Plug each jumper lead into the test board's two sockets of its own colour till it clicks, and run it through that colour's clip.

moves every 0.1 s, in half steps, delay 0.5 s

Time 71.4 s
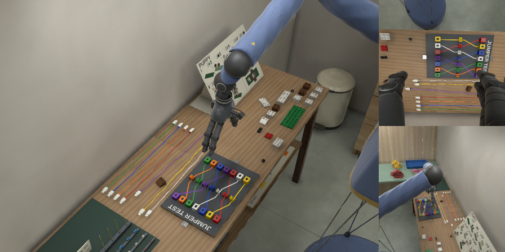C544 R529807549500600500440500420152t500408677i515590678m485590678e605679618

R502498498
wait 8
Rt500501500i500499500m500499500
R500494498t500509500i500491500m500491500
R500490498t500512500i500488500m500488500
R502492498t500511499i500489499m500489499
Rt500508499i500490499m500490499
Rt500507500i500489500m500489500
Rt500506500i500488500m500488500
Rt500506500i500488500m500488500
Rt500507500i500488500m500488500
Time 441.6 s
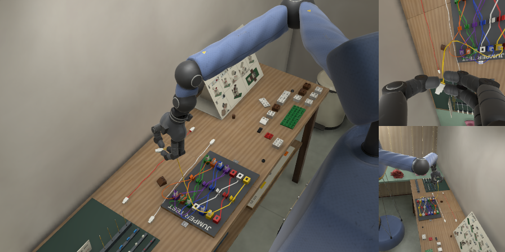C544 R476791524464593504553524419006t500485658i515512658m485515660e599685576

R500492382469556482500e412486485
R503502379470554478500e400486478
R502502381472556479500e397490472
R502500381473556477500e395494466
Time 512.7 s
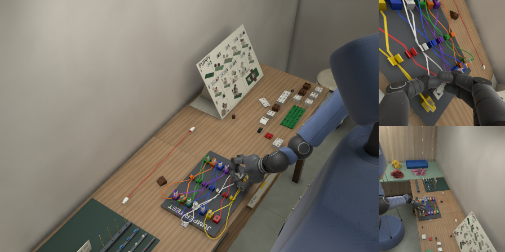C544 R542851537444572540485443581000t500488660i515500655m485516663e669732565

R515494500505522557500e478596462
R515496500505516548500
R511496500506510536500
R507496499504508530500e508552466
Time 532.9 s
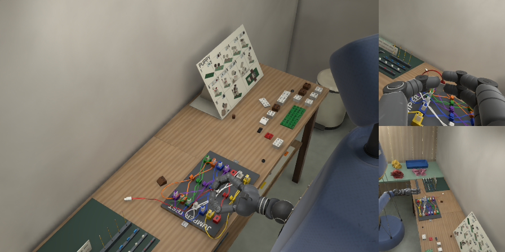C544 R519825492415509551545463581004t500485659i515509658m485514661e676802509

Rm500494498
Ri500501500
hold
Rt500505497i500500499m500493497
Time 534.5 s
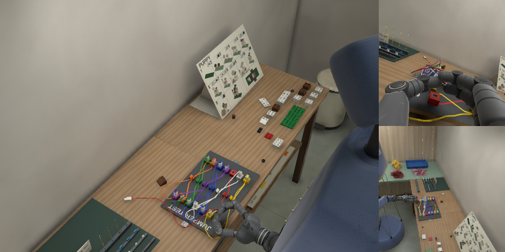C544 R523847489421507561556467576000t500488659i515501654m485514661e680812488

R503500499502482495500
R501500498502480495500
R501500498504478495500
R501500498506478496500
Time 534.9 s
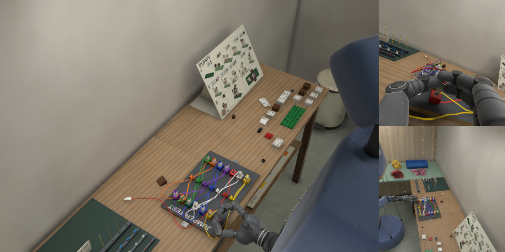C544 R522847489421508560555467577000t500489659i515501655m485514661e681811489

R501500498506478496500
R498500499505478498500
R500500500505480498500e506460551
R501500498506482501500
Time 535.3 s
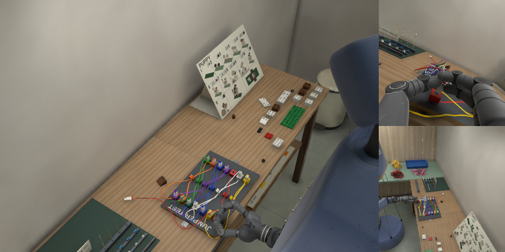C544 R523848489414510549543463582000t500488659i515501655m485514661e685803500

hold
hold
hold
hold
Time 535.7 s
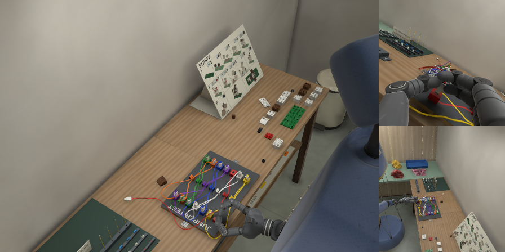C544 R522848489407510536529459586000t500488659i515501655m485514661e687795510

R498500499
Rt500519486i500495497m500478489
R498502499
R498502499
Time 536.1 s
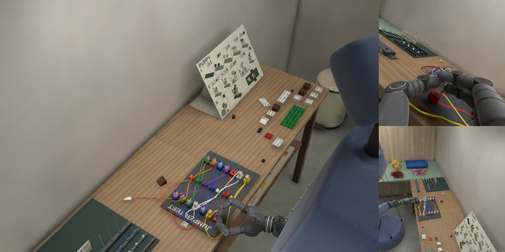C544 R522849488405509530524457587000t500489659i515501655m485514661e687793513

R498502499
R498502499
R498502499
R501502498
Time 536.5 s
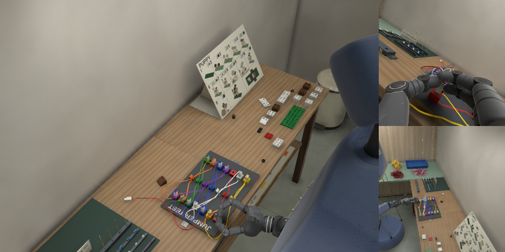C544 R522849489405509530524457587000t500489659i515501655m485514661e687794513

R501504498
R501506498
hold
hold
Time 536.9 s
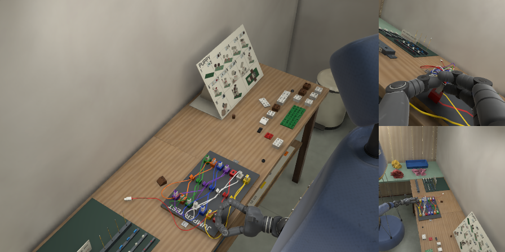C544 R522850489405509530524457587000t500489659i515501655m485514661e686794512

R501502498501494498500
R503502499501488498500
R503506497
R503512497
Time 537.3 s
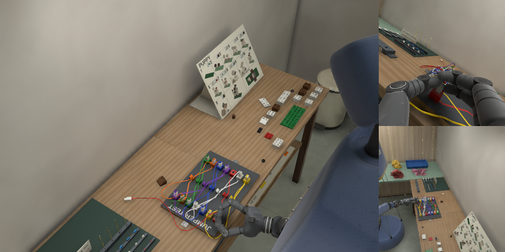C544 R522850489405509530524457587000t500489659i515501655m485514662e686794512

R504516495
R504518495
hold
hold
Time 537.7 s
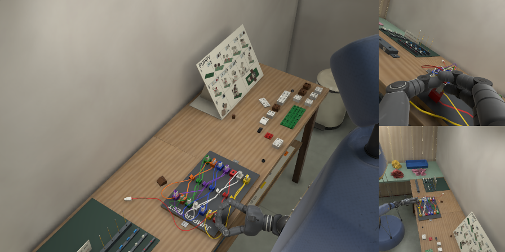C544 R522850489404509526519457588000t500489659i515501655m485514662e687791515

hold
R502502496
R502498496t500514490i500496498m500482492
R502496496t500505497i500499499m500494498
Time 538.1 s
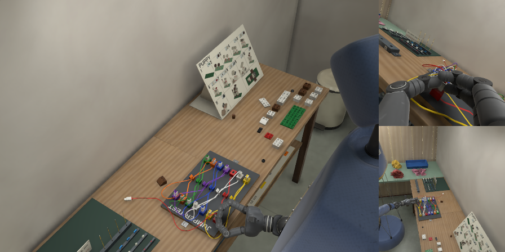C544 R522852488404509525519457588000t500489659i515501655m485515662e687792515

Rt500499500i500501500m500501500
Rt500498500i500502500m500502500
Rt500497499i500503500m500503500
R499498497t500495500i500505500m500504500
Rt500495499i500510502m500505498
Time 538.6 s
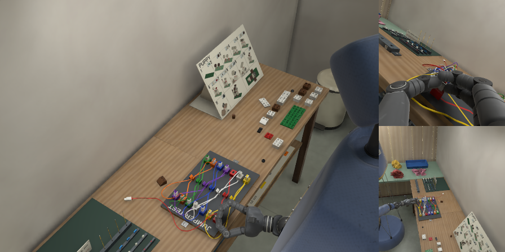C544 R522852489404510525519456588000t500489660i515501655m485514662e687792515

Ri500510504
Ri500509504m500499499
Rm500496500
Rt500498500i500505501m500498500
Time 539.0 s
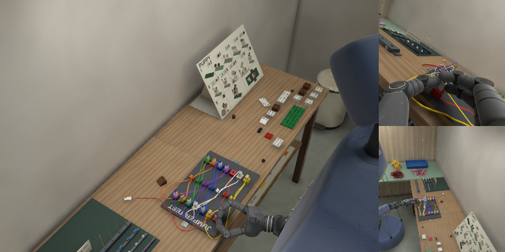C544 R522852488404510525519457588003t500486659i515504655m485518662e687792515

R501496498i500504501
R499494497t500498500
Rm500500499
hold
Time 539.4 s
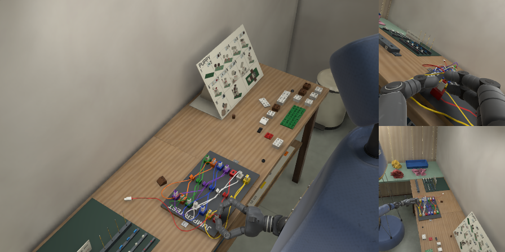C544 R522852488404510525519457588012t500482658i515514659m485519661e687792515

hold
R511482494t500498500i500502500m500502500e509484510
R521464492e519474517
R518440493503498499500e523464523
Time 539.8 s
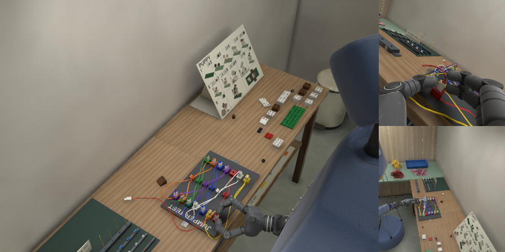C544 R522851488404510525519457588015t500480658i515518660m485518660e687792515

R502420496511496496500e519460532
R468422503532486481500
R433438508554474467500
R420448513561466466500e465454570
R422454513561464470500
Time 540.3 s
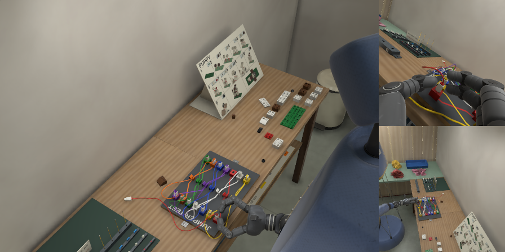C544 R525847488404510525519457588019t500479658i515520660m485520660e690787518

R427458511559462471500
R432464511553462473500
R433470514550464476500
R434478515547464477500
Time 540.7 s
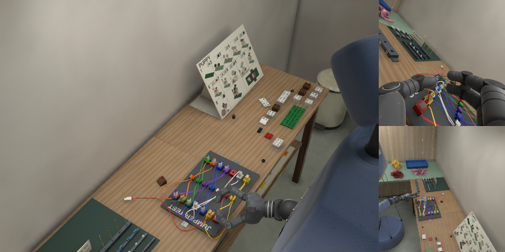C544 R516832488403520517499432573019t500478658i515520660m485520660e685779529

R435486517545462476500e425450565
R439494519544462476500e417450564
R439496519544464476500e409454558
R441498520542462475500e402456553
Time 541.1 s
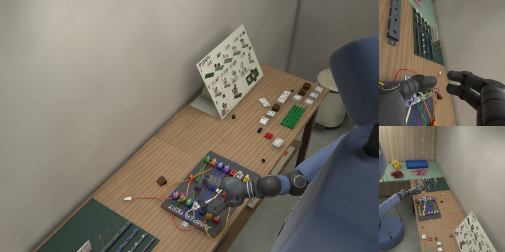C544 R501825491406535503469412535019t500478658i515520660m485520660e674772543

R441498520539460476500e396454548
R440500522537458475500
R436498522537454475500
R433500523537448475500
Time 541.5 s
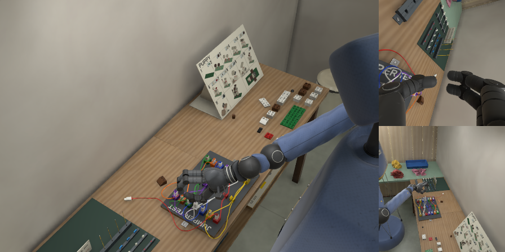C544 R487823495414550494450413494019t500478658i515520660m485520660e656764555

R431504522537444475500
R427512527543438473500e341434519
R425522530548430471500e324428507
R429532532549428469500e320430492
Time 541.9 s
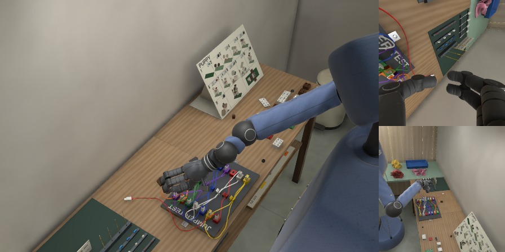C544 R475824499426566487446430454019t500478658i515520660m485520660e632755564

R439542530547428468500e321436475
R443544530544428469500e327440461
R446542529538430469500e335448447
R451544526532434468500e343456435
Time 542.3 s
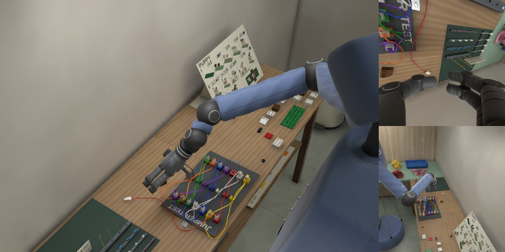C544 R460827505446582482466459416019t500478658i515520660m485520660e599742567

R458556521524444471500e363478429
R465564515519454478500e388494431
R482566507510474487500
R494558499
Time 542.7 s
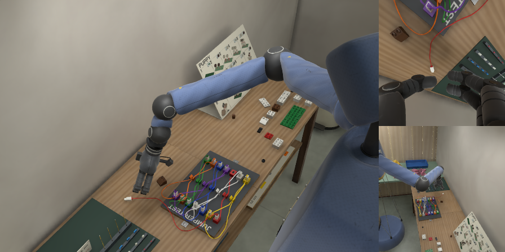C544 R448837513474596489512492401019t500478658i515520660m485520660e564729560

R502538496
R502512496502500501500
hold
R501500494
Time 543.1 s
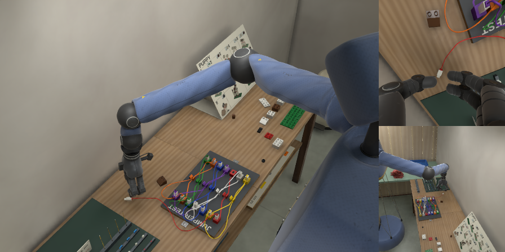C544 R440849519494600498549501413019t500478658i515520660m485520660e542727548

hold
hold
hold
R501500498
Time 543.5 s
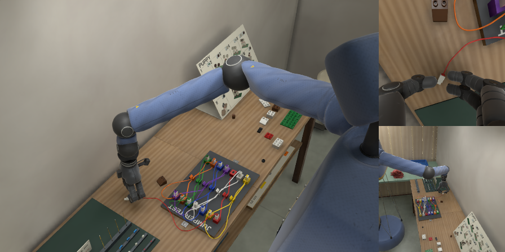C544 R440856519495600499550501413019t500478658i515520660m485520660e541729546

hold
hold
hold
R502516496
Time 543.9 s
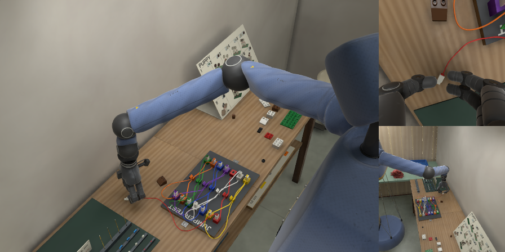C544 R440856518495600499550502413019t500478658i515520660m485520660e541730546

R502534496500498500500
R502534496
R499522497
R500518496
R502518496
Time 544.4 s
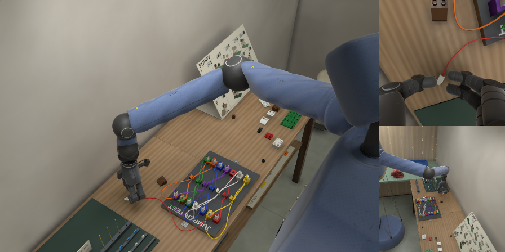C544 R439857518495600499550502413019t500478658i515520660m485520660e540731546

R501510498
hold
Ri500501502
hold
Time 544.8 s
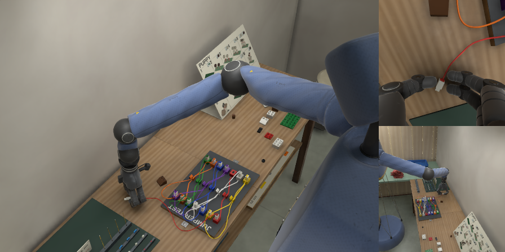C544 R440864518495600499551501414019t500478658i515520660m485520660e540734544

Rt500500501
R501508498i500501503m500500501
Rt500504501i500498503m500496501
R501510498t500505501i500497502
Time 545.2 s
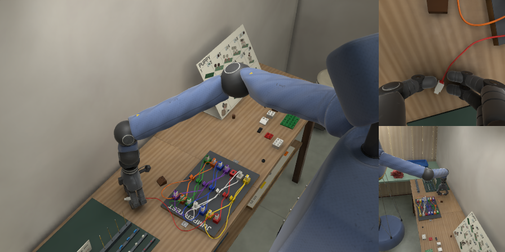C544 R440865518496600499551501414019t500478658i515520659m485520660e540735543

Rt500504500i500496501m500495500
Rt500503500i500496501m500495500
Rt500503500
Ri500497502
Rt500497501i500497502m500501501
Rt500499500i500501501m500499500
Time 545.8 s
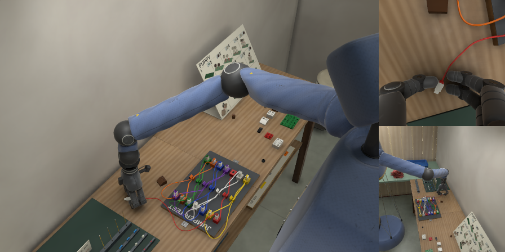C544 R440865518496600499551501414013t500482658i515518659m485517660e539735543

Rt500502499i500499500m500497499
Rt500506498i500498500m500495499
R503506499t500506498i500497500m500495499
R503496499m500495498
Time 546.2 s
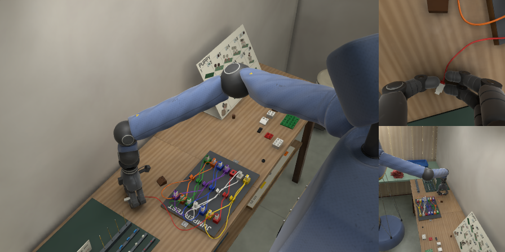C544 R440865518495600499551501414008t500484658i515515659m485514660e539735543

R503482499m500494498
R501462498t500506498i500498500
R501450498
R502466496
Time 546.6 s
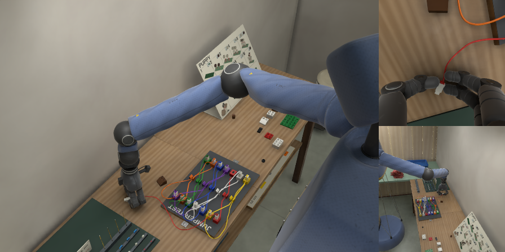C544 R440865518495600499551501414007t500484657i515513658m485514659e540735543

Rt500506496i500498499m500492497
hold
hold
hold
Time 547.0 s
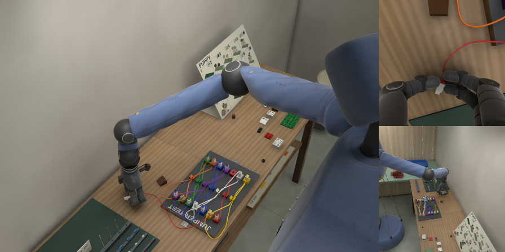C544 R440861518495600499551501414006t500485658i515511658m485515660e541732546

R502466496
R503432493500504500500
R510404474500524500500e508460517
R520394450499546497500e500442515
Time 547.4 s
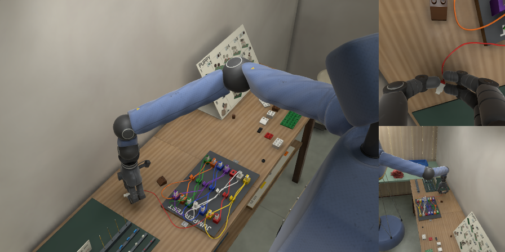C544 R440858518495600499551501414005t500485658i515510658m485515660e541731546

R524392441499556497500e494434513
R528398438498560495500e495452507
R528400436498560495500e497468503
R528402436498562495500e495468502
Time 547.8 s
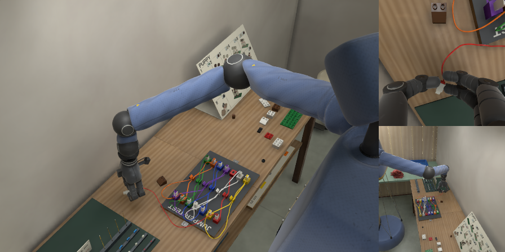C544 R441849517495600499548502412005t500485658i515510658m485515661e543725549

R529400434497562497500e488438501
R530400428497564497500e478400495
R533400421495564496500e477382492
R538408414495564498500
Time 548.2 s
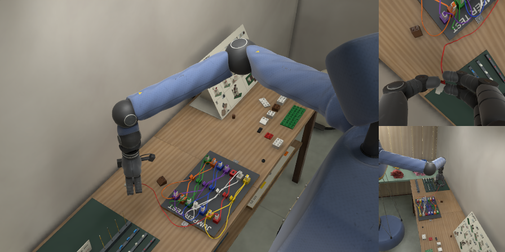C544 R446826505496600500508501400005t500485658i515510658m485515661e543714552

R545420408492562499500
R548426401489562500500e498422495
R550432393487560501500e494404489
R553436386484560502500e500428491
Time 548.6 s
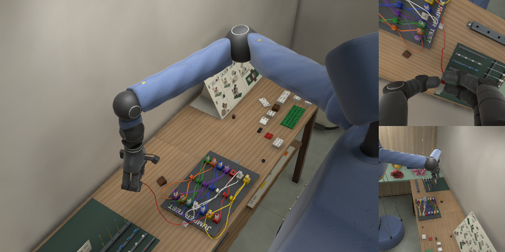C544 R453806491497600500462499407005t500485658i515510658m485515661e540695551

R556446383482560501500e501480498
R557456385481562498500e496506498
R555476400480562496500e496512498
R554538438482560492500e506524507
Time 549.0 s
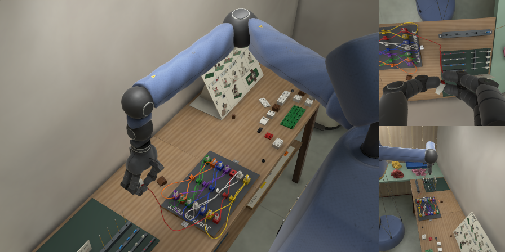C544 R463789472495600497425494434005t500485658i515510658m485515661e539679550

R550600481483556488500e524564526
R539632515487548485500e535602535
R533640534490540487500e540614533
R532638541495534487500
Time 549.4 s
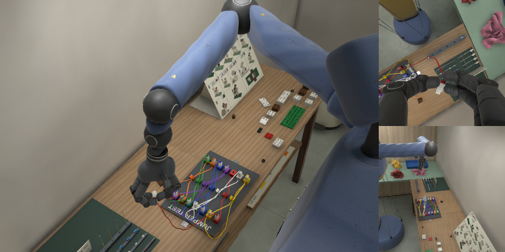C544 R475778448491599488404488475005t500485658i515510658m485515661e538676548

R536630547499530488500
R545612557506524487500e543570521
R554592570512516488500e537542516
R560566581518508488500e530514516
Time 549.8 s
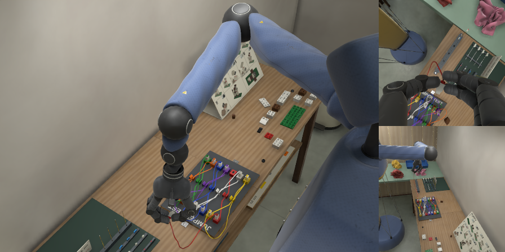C544 R484800446494598482401496514004t500485658i515510658m485515661e543693553

R567548586522504486500e523504512
R566536593524500485500e518492513
R569532592524498485500e512488507
R567530591524496485500e497470501
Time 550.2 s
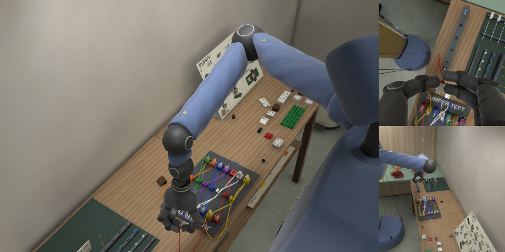C544 R493826458500599483406505534004t500485658i515510658m485515661e551709558

R566530593526496485500e485458495
R560532586524496486500e490472498
R552538571520498489500e500504500
R540550553515500496500e508526501
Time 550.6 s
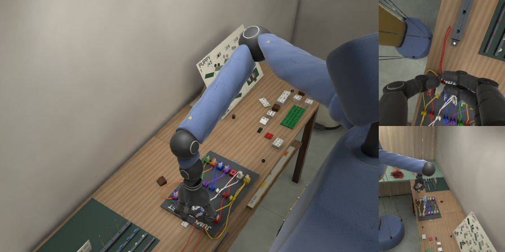C544 R507838478509600498408509538004t500485658i515510658m485515661e556709561

R531558540512502499500
R527546538508502501500e532540512
R529526539e554534522
R528496545e563502530
